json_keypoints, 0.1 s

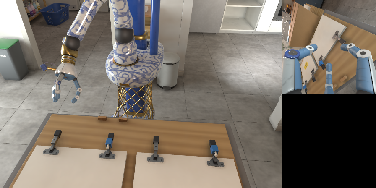R 576 -116 986, 79 12 -60, -60 -9 -80, 71, tips 0 -44 146, 38 22 147, -38 22 147. Base. Camera 1161 354 1549, -76 -18 -62, -23 97 0
{"arm": {"points": [480.9, -129.6, 1058.2, 602.8, -111.7, 1022.1, 548.3, -119.6, 949.3], "thumb": [0.0, -43.6, 146.3], "index": [37.9, 21.7, 146.7], "middle": [-37.8, 21.8, 146.7]}, "base": [0.0, 0.0, 0.000]}

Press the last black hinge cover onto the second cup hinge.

{"done": true}
